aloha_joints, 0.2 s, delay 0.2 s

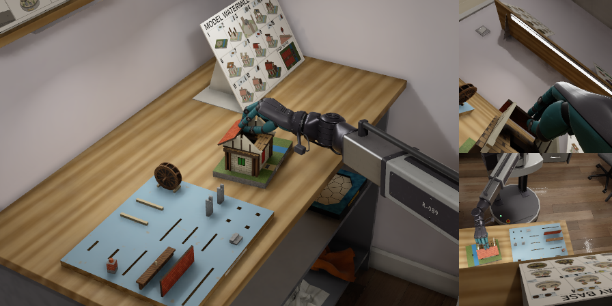R joints 48 83 134 99 -39 -102, 681 -480 986, 79 -14 -60, 59 -10 80, 2, tips 15 38 123, 24 55 121, 7 55 123, -8 29 64, -17 31 57. Torso joints 592. Base. Camera 336 1049 1954, 20 -80 -56, -97 -24 -2
[0.843, 1.448, 0.134, 1.733, -0.679, -1.774, 0.02, 0.015, 0.038, 0.123, 0.024, 0.055, 0.121, 0.007, 0.055, 0.123, -0.008, 0.029, 0.064, -0.017, 0.031, 0.057, 0.592, 0.000, 0.000, 0.000]

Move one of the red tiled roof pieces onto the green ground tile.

[0.843, 1.448, 0.134, 1.732, -0.679, -1.773, 0.16, 0.015, 0.031, 0.121, 0.024, 0.063, 0.122, 0.007, 0.062, 0.122, -0.008, 0.029, 0.068, -0.017, 0.031, 0.059, 0.592, 0.000, 0.000, 0.000]
